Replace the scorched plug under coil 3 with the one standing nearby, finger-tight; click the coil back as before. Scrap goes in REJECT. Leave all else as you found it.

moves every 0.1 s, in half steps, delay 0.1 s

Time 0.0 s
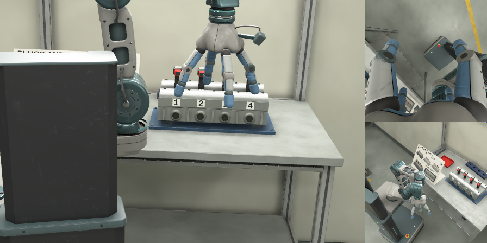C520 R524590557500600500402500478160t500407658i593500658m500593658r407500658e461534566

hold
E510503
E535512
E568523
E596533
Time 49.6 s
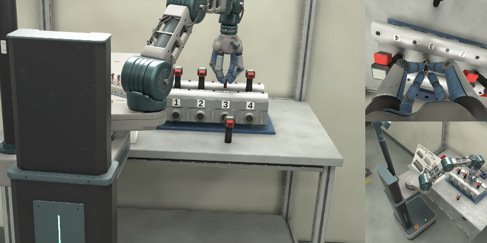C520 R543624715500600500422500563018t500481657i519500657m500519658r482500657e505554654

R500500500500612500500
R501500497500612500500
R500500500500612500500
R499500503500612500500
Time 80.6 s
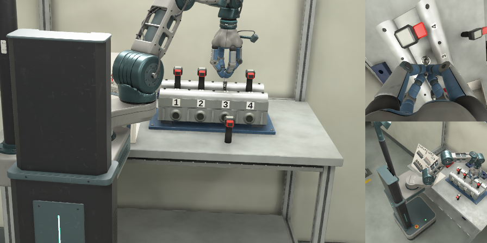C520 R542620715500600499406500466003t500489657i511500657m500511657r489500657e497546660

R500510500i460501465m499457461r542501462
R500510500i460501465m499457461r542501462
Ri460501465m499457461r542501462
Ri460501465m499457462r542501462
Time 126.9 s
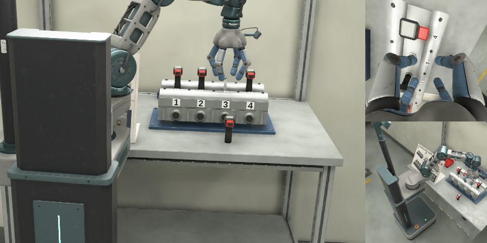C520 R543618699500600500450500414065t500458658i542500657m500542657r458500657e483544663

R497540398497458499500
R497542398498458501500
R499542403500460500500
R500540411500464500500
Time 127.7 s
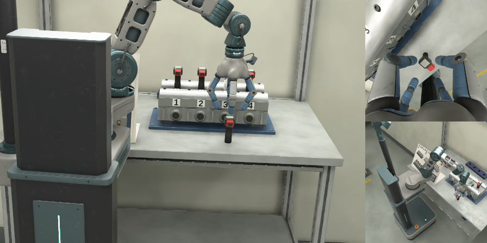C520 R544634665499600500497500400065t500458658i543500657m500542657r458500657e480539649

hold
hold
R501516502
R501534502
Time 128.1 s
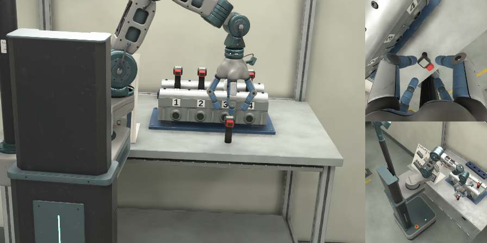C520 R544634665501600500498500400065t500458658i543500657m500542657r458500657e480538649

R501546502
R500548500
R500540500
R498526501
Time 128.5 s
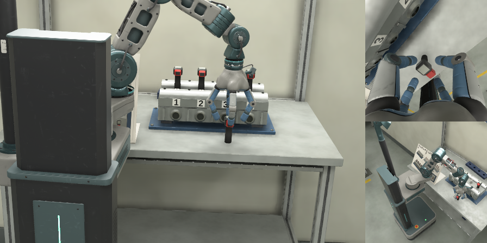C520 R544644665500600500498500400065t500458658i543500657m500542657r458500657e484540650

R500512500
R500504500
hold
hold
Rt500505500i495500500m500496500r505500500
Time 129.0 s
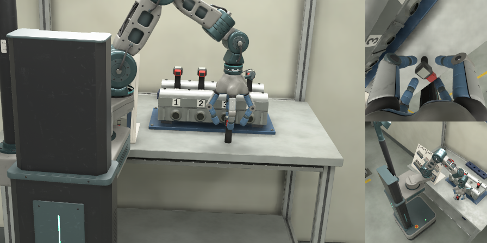C520 R544647665500600500498500400065t500458658i543500657m500542657r458500657e485541650

hold
Rt500506500m500496500
Rt500506500i495500500m500496500r505500500
Rt500506500i495500500m500496500r504500500
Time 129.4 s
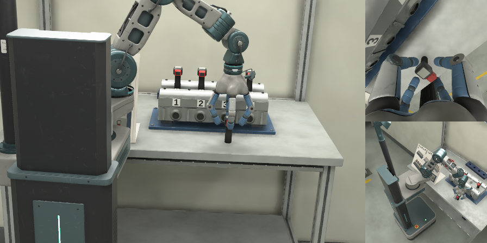C520 R544646665500600500498500400056t500464658i538500657m500538657r462500657e485541650

Rt500506500m500496500r504500500
Rt500501500i495500500m500501500r504500500
Ri495500500r504500500
Rr504500500
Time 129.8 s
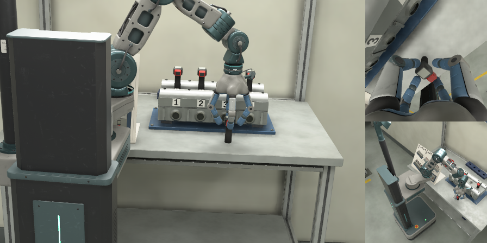C520 R544646665500600500498500400051t500467658i532500657m500538658r467500657e485541650

Ri495500500r504500500
Ri496500500r504500500
Ri495500500r504500500
Ri495500500r504500500
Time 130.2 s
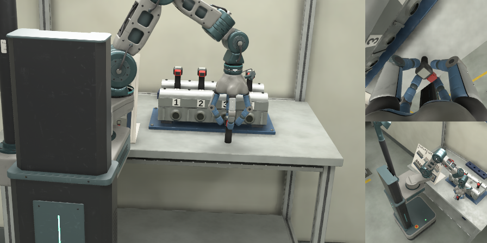C520 R544646665500600500498500400052t500467658i527500657m500538657r472500657e485541650

Ri495500500r504500500
R500498500i495500500r504500500
R500494500i501500500r505500500
R500478500t500513495i483500491m500482494r516500492
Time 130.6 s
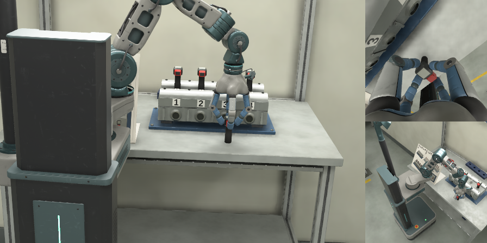C520 R544646665500600500498500400052t500467658i524500658m500538657r475500658e485541650

R500458500t500524489i466500479m500465484r533500480
R499432504t500532482i455500466m500454473r543500467
R500410513t500530483i456500467
R501402527
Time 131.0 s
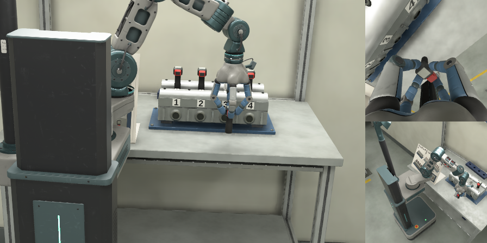C520 R544635666501600500498500400046t500471656i522500657m500536657r478500657e481539649

R499404542t500529484i457500468r541500469
R501412559
R501424573
R501438586
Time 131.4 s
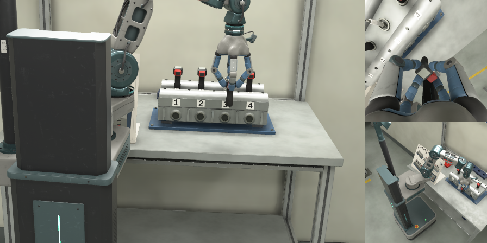C520 R544615676501600500497500400046t500471656i522500657m500535657r478500657e477537650

R500448595
R500458601
R500464601
R500470595
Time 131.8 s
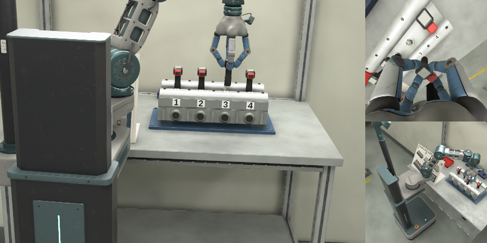C520 R543605697500600500497500400046t500471656i522500657m500535657r478500657e480540658

R503478583
R503492558
R501502534
R501502515
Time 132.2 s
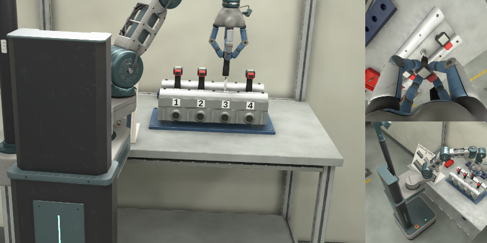C520 R543601712500600500498500400046t500471656i522500657m500535657r478500657e487546667

hold
hold
hold
R501508502
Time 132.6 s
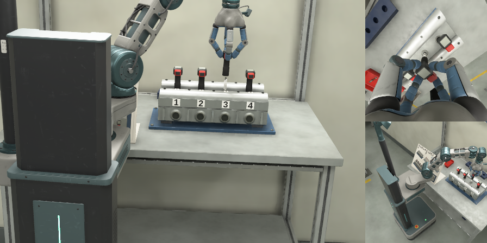C520 R543602713500600500497500400046t500471656i522500657m500535657r478500657e488547668

R503518501
R503524501
R500524500
R500528500500500500500
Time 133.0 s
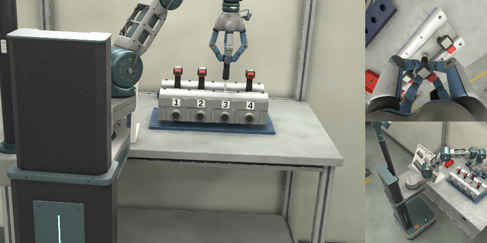C520 R543606714500600500498500400046t500471656i522500657m500535657r478500657e488547668

R499534498
R499540498t500529485m500455472
R497540499
R497530499
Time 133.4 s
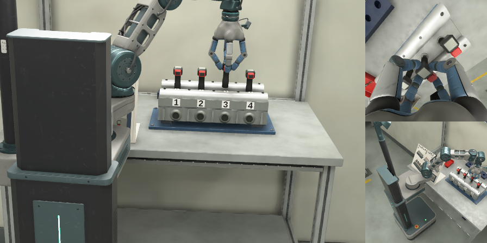C520 R543614713500600500498500400046t500471656i522500657m500535657r478500657e487547668

R499520498
R499514498
R499512498
R497510499
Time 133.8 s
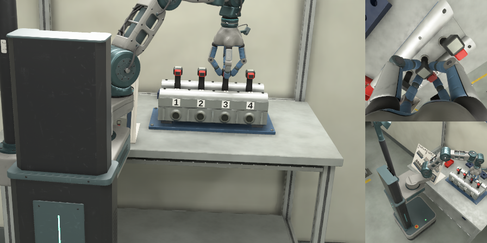C520 R543618713500600500498500400046t500471656i522500657m500535657r478500657e487548668

R499512498
R499512498
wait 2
R499504498
R499496498
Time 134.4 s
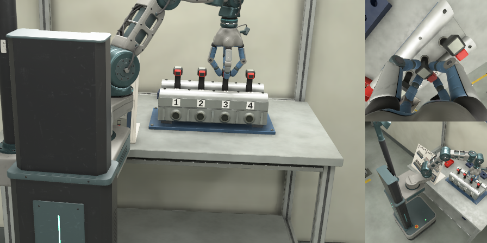C520 R543618714501600501498501400046t500471656i522500657m500535656r478500657e486547669

hold
R499496498
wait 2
Rt500515494i476500487m500475489r523500487
Rt500499500i501500500m500499500r501500500
Rt500498500i502500500m500502500r498500500
Rt500496500i504500500m500504500r496500500
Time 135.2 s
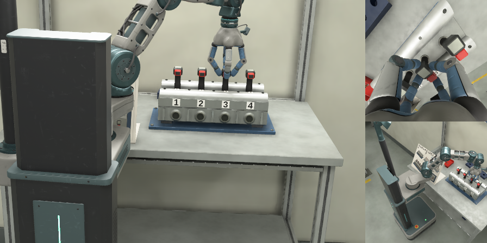C520 R543618714500600500498500400049t500469657i524500657m500537657r477500657e486548669

Rt500490500i516500500m500510500r484500500
Rt500487500i520500499m500512500r480500499
Rt500492501i515500500m500506501r485500500
Rt500498500i507500500m500499500r493500500
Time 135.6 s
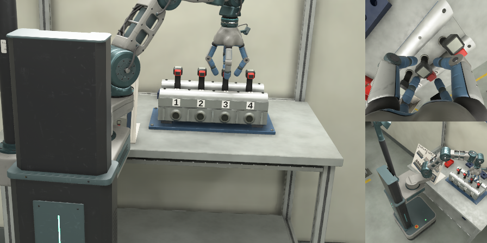C520 R543618713500600500498500400070t500457657i539500657m500547657r461500657e486548668

Rt500501500m500495500
Rt500501500m500496500
hold
hold
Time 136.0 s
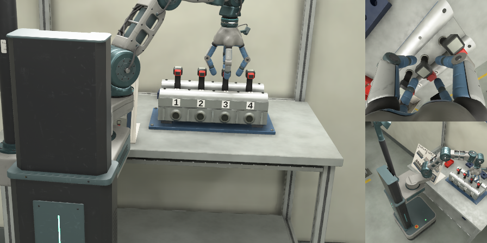C520 R543618713500600500498500400067t500457657i543500657m500543657r457500657e487548669

hold
R500486500
R500472500
R500454500
R499442498
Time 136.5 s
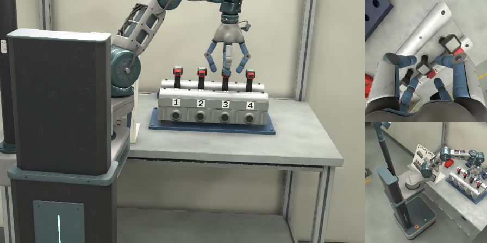C520 R543614713500600500498500400066t500457657i543500657m500543657r457500657e486547668

R500436500
R500440500
R500454500
R500470500
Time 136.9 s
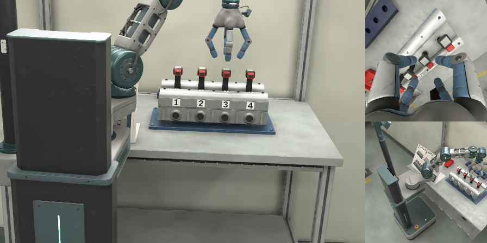C520 R543601713500600500498500400066t500457657i543500657m500543657r457500657e487547668

R500484500
hold
hold
hold
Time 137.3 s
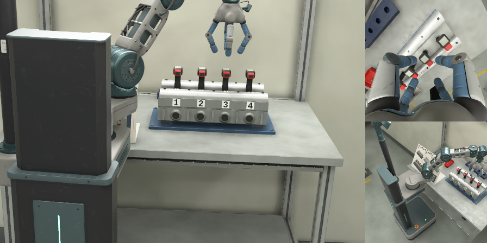C520 R543598713500600500498500400066t500457657i543500657m500543657r457500657e489547668

hold
hold
hold
hold
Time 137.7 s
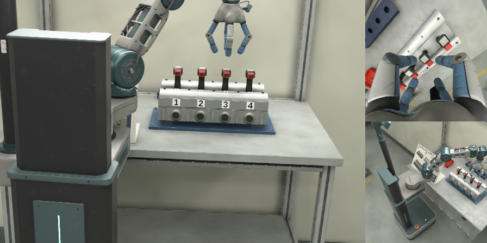C520 R543598713500600500498500400066t500457657i543500657m500543657r457500657e489547668

hold
hold
hold
hold
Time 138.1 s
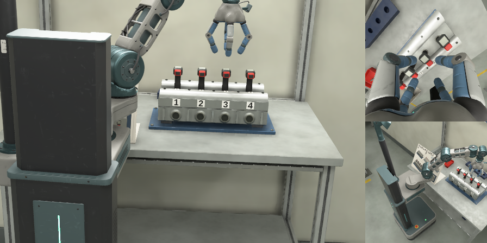C520 R543598713500600500498500400066t500457657i543500657m500543657r457500657e489547668

done
